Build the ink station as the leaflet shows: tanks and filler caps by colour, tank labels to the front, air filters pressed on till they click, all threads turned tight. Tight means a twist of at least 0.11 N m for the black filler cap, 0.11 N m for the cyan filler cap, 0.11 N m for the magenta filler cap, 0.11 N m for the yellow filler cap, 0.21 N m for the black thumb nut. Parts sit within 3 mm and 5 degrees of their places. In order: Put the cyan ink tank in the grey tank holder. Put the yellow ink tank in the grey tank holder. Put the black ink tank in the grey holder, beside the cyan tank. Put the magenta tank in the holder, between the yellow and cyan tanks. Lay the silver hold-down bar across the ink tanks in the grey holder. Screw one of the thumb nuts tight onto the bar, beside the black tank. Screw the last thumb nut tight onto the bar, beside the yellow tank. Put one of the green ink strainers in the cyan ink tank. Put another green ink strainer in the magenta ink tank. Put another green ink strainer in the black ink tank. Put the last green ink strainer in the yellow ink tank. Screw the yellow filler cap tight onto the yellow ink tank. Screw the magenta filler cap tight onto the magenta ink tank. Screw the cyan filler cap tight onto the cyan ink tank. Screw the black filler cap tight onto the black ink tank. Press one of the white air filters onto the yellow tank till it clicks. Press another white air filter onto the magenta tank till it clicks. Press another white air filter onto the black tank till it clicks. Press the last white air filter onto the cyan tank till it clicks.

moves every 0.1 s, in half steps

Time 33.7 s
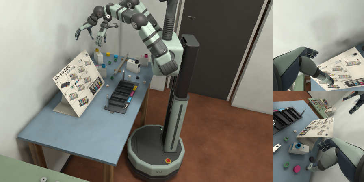C536 R442696669499600500463500407063t513501604i518577606m503577605r490578602e496613669 L424656604500600499600500508080t513510603i518411604m503411605r489410602e510610570

R492592424500434500500e437576502
R492588433498440501500
R495580444498452501500
R497570456501464502500
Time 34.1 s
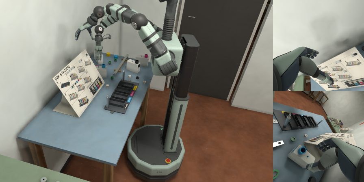C536 R439716654500600500508500400063t513501604i518577606m503577605r490578602e484630668 L424656603500600499600500508080t513510603i518411604m503411605r489410602e510610570

R499548475501478502500
R502528489
R503510497500498500500
hold
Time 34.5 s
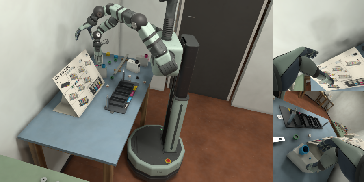C536 R439724651499600500519500402063t513501604i518577606m503577605r490578602e480636666 L424656604500600499600500508080t513510603i518411604m503411605r489410602e510610570

hold
hold
hold
R503498497 L503500497
R503506497
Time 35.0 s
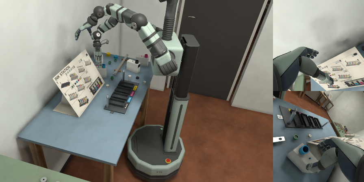C536 R439724651499600500519500402063t513501604i518577606m503577605r490578602e480636666 L424656603500600499600500508080t513510603i518411604m503411605r489410602e510610570

R501516497
R501534497501502502500
R501554497
R501558497t500505500i500498500m500497500r500497500
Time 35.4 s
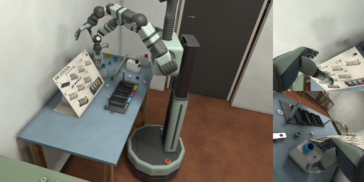C536 R438733651499600500518501402063t513501604i518577606m503577605r490578602e478641666 L424656603500600499600500508080t513510603i518411604m503411605r489410602e510610570

R501550497t500508500i500495500m500493500r500493500
R504534499t500511500i500492500m500490500r500490500
R504518499t500511500i500490500m500489500r500489500
R504508499t500505500i500490500m500495500r500495500
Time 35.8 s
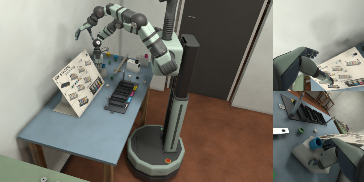C536 R438740651499600500518501402044t513512604i518568606m503567605r490567602e477648666 L424656604500600499600500508080t513510603i518411604m503411605r489410602e510610570

Rt500498500i500496500r500495500
Rt500505500m500498500r500499500
Rt501521497i500492499m500494499r500497500
Rt503534491i500484497m500491498r500496499
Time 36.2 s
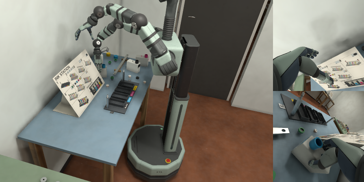C536 R438740651498600501518501402041t513512605i518566606m503566605r490566602e476648666 L424656603501600499600500508080t513510603i518411604m503411605r489410602e510610570

Rt503535489i499482496m500490497r500495499
Rt503535489i499480495m500487497
Rt502532490i499481496m500488497
Rt502528492i500483497m501489498
Rt501524494i500486497m501492498r500497500
Rt500519496i500489498m501493499
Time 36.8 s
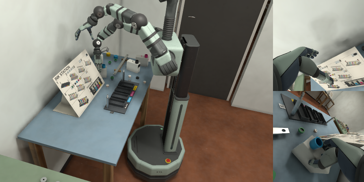C536 R438740651498600501518501402041t513513605i517566605m504566605r489565602e476648666 L424656603501600499600500508080t513510603i518411604m503411605r489410602e510610570

Rt500516497i500491499m500494499r500498500
Rt499514498i500492499
R505498496t499513498i500493499
Rt499516498i500492499
Rt500521496i500489499m500493499r501497500
Rt501524494i500488498m500492498
Rt501525494i500487498
R504496499t500523495i500488498
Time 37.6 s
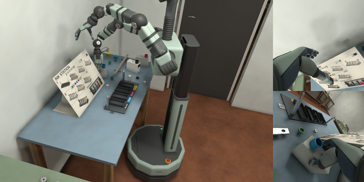C536 R438740650498600501518501402041t513513605i517566606m503566606r490565603e477648666 L424656604501600499600500508080t513510603i518411604m503411605r489410602e510610570

R504488499t500522495 L506498487
R504478499 L512498474
R505458496t500520496i500490498m501493498r500497499 L521498454
R505440496t500519496 L529500434
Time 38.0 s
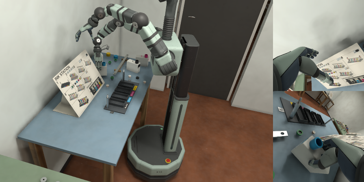C536 R439734651498600500518501402041t513512605i518566605m503566605r490565602e478644665 L426656597500600499600500508080t513510603i518411604m503411605r489410602e512607564

R505424496 L536498417
R503412497 L540498406
R504408499t500522496e526446518 L542500404
R504410499t500523495i500489498e528450524 L542500404
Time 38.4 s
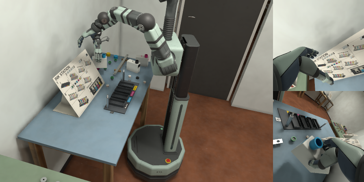C536 R439715650498600500518501402041t513512605i518566605m504565605r490565602e483631666 L435657576500600500600500508080t513510603i518411604m503411605r489410602e519601545

R504410499t500524495 L541498402
R504410499 L541500402500500500500
R507410495t501523495 L539500403
R510414488e534462522 L539500403
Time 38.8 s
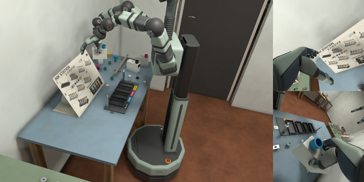C536 R440695649498600500518501402041t512512604i518566605m504566605r490565602e489621669 L443657555500600500600500507080t513510603i518411604m503411605r489410602e529600527

R521428471500504500500e538456505 L542498404e537522421
R534442453500508500500e538452476 L542498406e527538411
R544460435500510500500 L541504402500500500500e522550409
R554480421500512500500 L538510401e520560414
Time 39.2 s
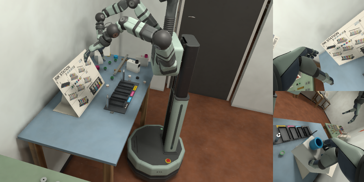C536 R447684638498600500511500401041t512512604i518566605m504566605r490565602e499610665 L452657534500600500600500507080t513510603i518411604m503411605r489410602e537607507

R558496413500514500500 L538522405e522564422
R558506415500514500500 L538536412
R559522421500514500500 L533550422
R556536426500514500500 L531562433
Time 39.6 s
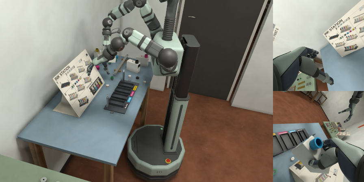C536 R460687619498600500500500400041t513512604i518566605m504566605r490565602e509602649 L460667515500600500600500507080t513510603i518411604m503411605r489410602e544621491

R551550430500512500500 L524564444e521568452
R546558434500512500500e508504459 L517558458e509570461
R547566436500512500500e499504485 L511544477
R546566439500510500500e489508498 L506526493
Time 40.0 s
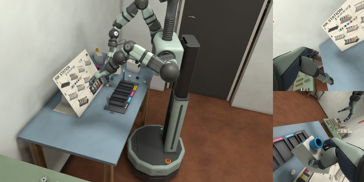C536 R470701603498600501491501400041t513512604i518566605m504566605r490565602e512602639 L463679506501600500600499507080t513510603i518411604m503411605r489410602e547635483

R546566440500510500500e478514499
R546564439499510503500e469522496
R545566437499510503500e459530492
R544568439500510500500e452540486
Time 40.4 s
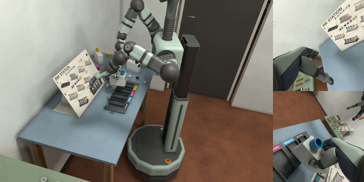C536 R478714590498600501484500401041t513512604i518566605m504566605r490565602e505607638 L463679507501600500600499507080t513510603i518411604m503411605r489410602e547636483

R537566448500508500500e450548484 L502500499
R529558462498506501500e452550486
R518542479498504501500e463540492
R508524493e476526498
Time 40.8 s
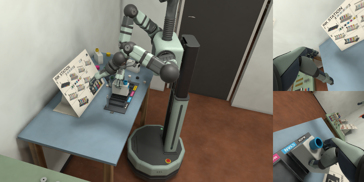C536 R484728581498600501479500402041t513512604i518566605m504566605r490565602e496617635 L463679506501600500600499507080t513510603i518411604m503411605r489410602e547636482

R504510501e488514502
Re496504501
hold
hold
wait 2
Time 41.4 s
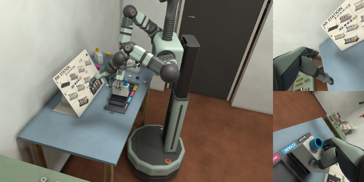C536 R484729581498600501479500402041t513512604i518566605m504566605r490565602e494618635 L463679506501600500600499507080t513510603i518411604m503411605r489410602e547636482

R501498504 L504498505
R500498506 L504496505
Rt502523495 L504496505
hold
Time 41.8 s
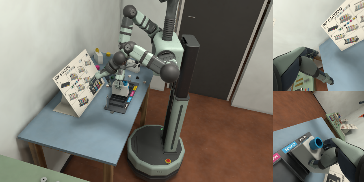C536 R484729581498600501479500402041t513512604i518566605m504566605r490565602e494618636 L463679506501600500600499507080t513510603i518411604m503411605r489410602e547636483

hold
R500498500501502502500
R498500501
R499504503503502501500
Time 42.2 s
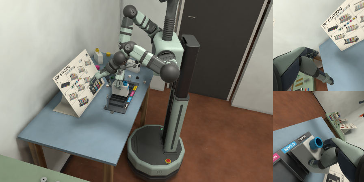C536 R483729581497600501478500402041t513512605i518566605m504566605r490565602e495618635 L463679507501600500600499507080t513510603i518411604m503411605r489410602e547636483

R499510503503504501500
R501516502
R501524502e475528507
R501526502e469532515
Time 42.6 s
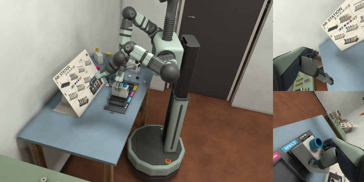C536 R483733581497600502477502403041t513512605i518566605m504566605r490565602e492622635 L463679506501600500600499507080t513510603i518411604m503411605r489410602e547636483

R501524504e474530510
R501518504
R503512501
R503508501
